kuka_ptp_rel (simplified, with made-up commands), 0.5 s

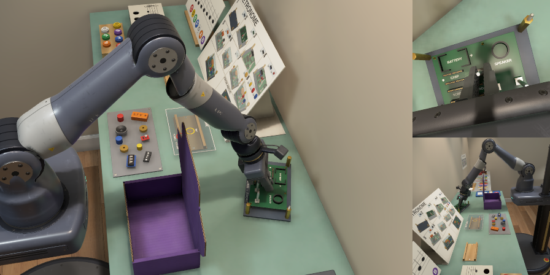R joints -8 63 77 -33 20 56, 650 38 36, 41 -13 -90, -32 -95 -1, 11. Torso joints 566. Base. Camera 290 -728 1054, 16 68 -71, 98 -21 3

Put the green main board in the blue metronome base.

PTP_REL {A1 -2.27, A2 -1.46, A3 3.87, A4 -5.48, A5 -1.21, A6 7.68}
GRIP(0.4)
